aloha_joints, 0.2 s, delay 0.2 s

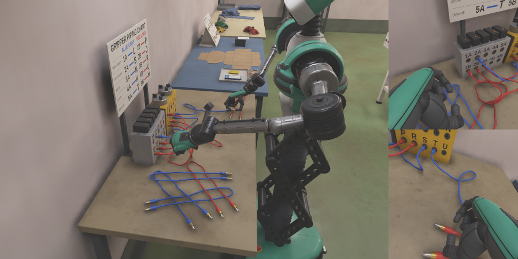R joints 20 92 -79 131 -20 -34 128, 283 -277 32, 9 32 -94, 97 -23 1, 13, tips 17 27 107, 17 67 108, 6 43 74, -10 40 66, -22 39 60. L joints 70 92 -91 111 107 -26 11, 433 322 180, -1 -50 -87, -100 3 -1, 13, tips 18 -27 106, 17 -67 108, 6 -43 74, -10 -40 66, -22 -39 59. Torso joints 390. Base. Camera 240 1204 818, 15 -84 -53, -98 -18 0
[1.226, 1.602, -1.584, 1.935, 1.863, -0.461, 0.197, 0.14, 0.018, -0.027, 0.106, 0.017, -0.067, 0.108, 0.006, -0.043, 0.074, -0.010, -0.040, 0.066, -0.022, -0.039, 0.059, 0.352, 1.599, -1.386, 2.283, -0.357, -0.595, 2.240, 0.14, 0.017, 0.027, 0.107, 0.017, 0.067, 0.108, 0.006, 0.043, 0.074, -0.010, 0.040, 0.066, -0.022, 0.039, 0.060, 0.390, 0.000, 0.000, 0.000]

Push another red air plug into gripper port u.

[1.226, 1.602, -1.584, 1.935, 1.862, -0.461, 0.198, 0.14, 0.018, -0.027, 0.106, 0.017, -0.067, 0.108, 0.006, -0.043, 0.074, -0.010, -0.040, 0.066, -0.022, -0.039, 0.059, 0.346, 1.558, -1.387, 2.239, -0.370, -0.588, 2.229, 0.13, 0.017, 0.027, 0.106, 0.017, 0.066, 0.108, 0.006, 0.043, 0.074, -0.010, 0.040, 0.067, -0.022, 0.039, 0.059, 0.390, 0.000, 0.000, 0.000]
